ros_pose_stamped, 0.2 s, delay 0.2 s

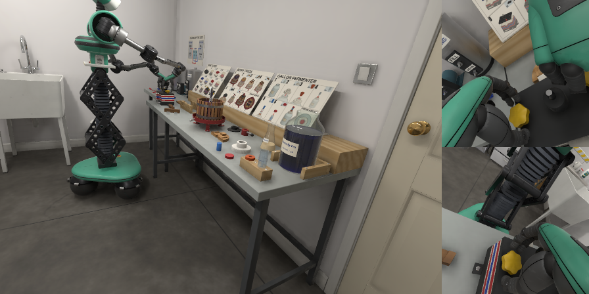R 466 -74 907, 0 0 -100, -96 26 0, 47, tips 15 16 124, 23 78 126, 6 78 126, -10 40 66, -21 39 59. L 467 63 904, 0 -1 -100, -99 -11 0, 48, tips 15 -15 124, 24 -78 126, 6 -78 125, -10 -40 66, -21 -39 60. Base. Camera -156 -1998 1184, 50 79 -35, 86 -50 10
right_pose: {position: {x: 0.4658, y: -0.0744, z: 0.9068}, orientation: {x: -0.606, y: 0.795, z: 0.001, w: 0.001}}
right_gripper: {position: 0.0472}
right_thumb: {thumb_x: 0.0146, thumb_y: 0.0155, thumb_z: 0.1245}
right_index: {index_x: 0.0235, index_y: 0.0778, index_z: 0.1256}
right_middle: {middle_x: 0.0063, middle_y: 0.0777, middle_z: 0.1258}
right_ring: {ring_x: -0.0096, ring_y: 0.0403, ring_z: 0.0661}
right_little: {little_x: -0.0209, little_y: 0.0387, little_z: 0.0593}
left_pose: {position: {x: 0.4667, y: 0.0632, z: 0.9044}, orientation: {x: 0.745, y: -0.667, z: 0.004, w: 0.003}}
left_gripper: {position: 0.0475}
left_thumb: {thumb_x: 0.0150, thumb_y: -0.0153, thumb_z: 0.1245}
left_index: {index_x: 0.0240, index_y: -0.0780, index_z: 0.1259}
left_middle: {middle_x: 0.0063, middle_y: -0.0777, middle_z: 0.1254}
left_ring: {ring_x: -0.0098, ring_y: -0.0404, ring_z: 0.0659}
left_little: {little_x: -0.0210, little_y: -0.0388, little_z: 0.0599}
base: {forward: 0.0000, left: 0.0000, turn_left: 0.000}

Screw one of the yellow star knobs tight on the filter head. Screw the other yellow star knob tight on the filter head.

right_pose: {position: {x: 0.4654, y: -0.0750, z: 0.9065}, orientation: {x: -0.606, y: 0.795, z: -0.002, w: 0.002}}
right_gripper: {position: 0.0448}
right_thumb: {thumb_x: 0.0146, thumb_y: 0.0180, thumb_z: 0.1245}
right_index: {index_x: 0.0235, index_y: 0.0753, index_z: 0.1256}
right_middle: {middle_x: 0.0063, middle_y: 0.0747, middle_z: 0.1258}
right_ring: {ring_x: -0.0097, ring_y: 0.0404, ring_z: 0.0661}
right_little: {little_x: -0.0207, little_y: 0.0386, little_z: 0.0592}
left_pose: {position: {x: 0.4668, y: 0.0631, z: 0.9041}, orientation: {x: 0.743, y: -0.669, z: 0.001, w: 0.000}}
left_gripper: {position: 0.0450}
left_thumb: {thumb_x: 0.0149, thumb_y: -0.0179, thumb_z: 0.1245}
left_index: {index_x: 0.0240, index_y: -0.0750, index_z: 0.1259}
left_middle: {middle_x: 0.0063, middle_y: -0.0752, middle_z: 0.1254}
left_ring: {ring_x: -0.0098, ring_y: -0.0404, ring_z: 0.0658}
left_little: {little_x: -0.0208, little_y: -0.0388, little_z: 0.0599}
